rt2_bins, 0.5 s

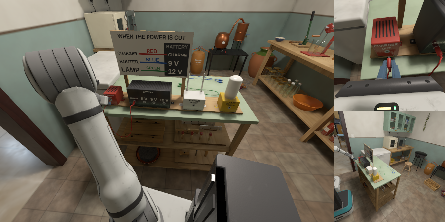R 469 -464 888, 12 -70 -71, -99 -16 -1, 11. Base. Head -75 40. Camera -54 68 1369, 20 -74 -64, -97 -26 0

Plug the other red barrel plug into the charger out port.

0 134 113 122 128 127 128 255 128 128 128 128 128
